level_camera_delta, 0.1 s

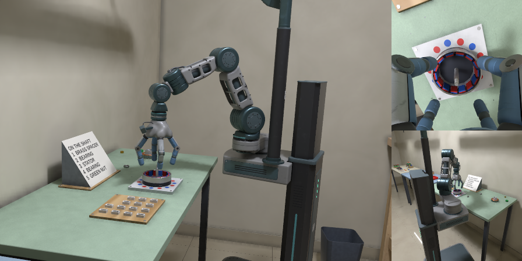R -132 357 1398, -1 100 0, -28 -1 96, 96, tips 0 -57 157, 58 0 157, 0 59 158, -59 0 158. Base. Camera 456, 1 16 99, 100 -5 0

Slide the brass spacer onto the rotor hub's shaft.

R496485509500500500477t500512500i488500500m500488500r512500500 B500500500
